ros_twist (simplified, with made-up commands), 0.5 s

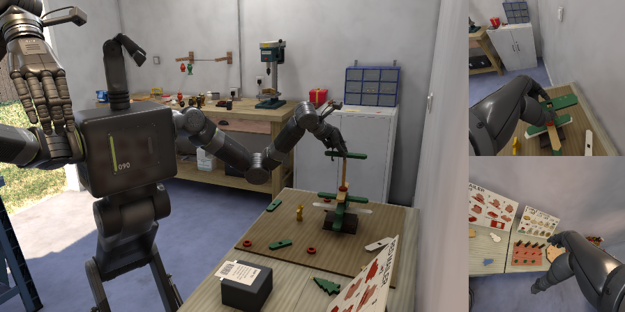R 439 -262 603, 0 0 -100, 100 0 0, 96, tips 15 -12 123, 21 106 124, 4 106 125, -13 107 122, -28 104 102. L 341 671 303, 48 29 -83, 52 -86 0, 13, tips 15 -26 124, 15 -63 126, 7 -45 63, -10 -43 56, -22 -42 51. Base. Camera 1117 -381 739, -77 55 -33, 60 80 -4

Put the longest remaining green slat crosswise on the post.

right_twist: {linear: {x: 0.000, y: 0.000, z: 0.000}, angular: {x: 0.00, y: 0.00, z: 0.00}}
right_gripper: {position: 0.096}
right_thumb: {thumb_x: 0.000, thumb_y: 0.000, thumb_z: 0.000}
right_index: {index_x: 0.000, index_y: 0.000, index_z: 0.000}
right_middle: {middle_x: 0.000, middle_y: 0.000, middle_z: 0.000}
right_ring: {ring_x: 0.000, ring_y: 0.000, ring_z: 0.000}
right_little: {little_x: 0.000, little_y: 0.000, little_z: 0.000}
left_twist: {linear: {x: 0.001, y: 0.000, z: -0.023}, angular: {x: 0.00, y: 0.00, z: 0.00}}
left_gripper: {position: 0.000}
left_thumb: {thumb_x: 0.000, thumb_y: 0.000, thumb_z: 0.000}
left_index: {index_x: 0.000, index_y: 0.000, index_z: 0.000}
left_middle: {middle_x: 0.000, middle_y: 0.000, middle_z: 0.000}
left_ring: {ring_x: 0.000, ring_y: 0.000, ring_z: 0.000}
left_little: {little_x: 0.000, little_y: 0.000, little_z: 0.000}
cmd_vel: {linear: {x: 0.000, y: 0.000}, angular: {z: 0.000}}
